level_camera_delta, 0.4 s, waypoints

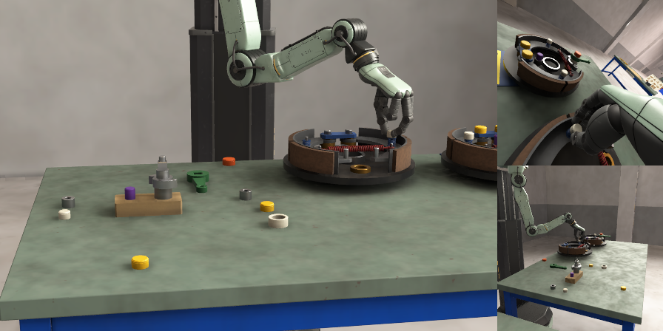R 356 412 1896, 0 100 0, 75 0 -66, 13, tips 19 38 149, 32 70 150, 8 70 149, -14 52 67. Base. Camera 1349, 0 26 97, 100 0 0

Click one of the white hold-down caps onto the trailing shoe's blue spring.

R500511500500500500487t505529490i496482493m500489495r500500500 B500500500
